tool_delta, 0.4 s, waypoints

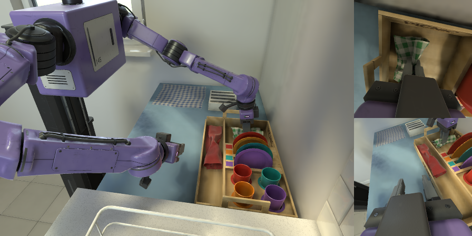R -23 448 539, 29 53 79, 94 0 -35, 48. L 275 553 747, 15 99 -3, -18 0 -98, 10. Base. Camera 1405, -1 54 84, 100 2 0

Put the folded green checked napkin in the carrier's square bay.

L503502482500500500498 B500500500
